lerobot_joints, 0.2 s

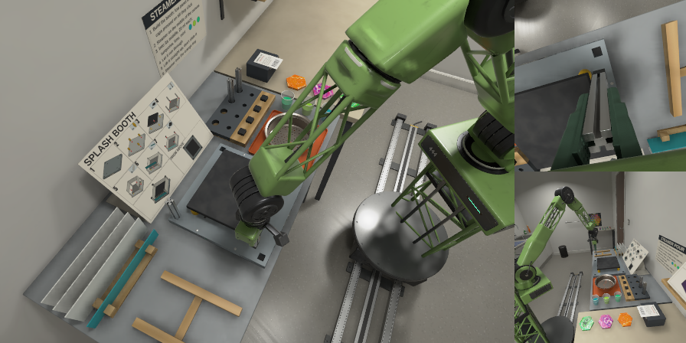R joints -4 42 107 -1 32 49, 833 50 184, 0 -1 -100, 70 71 0, 19. Torso joints 728. Base. Camera 920 311 938, -17 -51 -84, -96 29 2
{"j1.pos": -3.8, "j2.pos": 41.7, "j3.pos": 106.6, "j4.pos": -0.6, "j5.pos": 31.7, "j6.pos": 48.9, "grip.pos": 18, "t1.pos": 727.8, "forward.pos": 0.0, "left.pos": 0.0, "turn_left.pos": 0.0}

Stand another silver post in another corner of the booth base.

{"j1.pos": -3.7, "j2.pos": 41.8, "j3.pos": 106.5, "j4.pos": -0.3, "j5.pos": 31.8, "j6.pos": 48.7, "grip.pos": 0, "t1.pos": 727.8, "forward.pos": -12.1, "left.pos": -12.5, "turn_left.pos": 2.0}
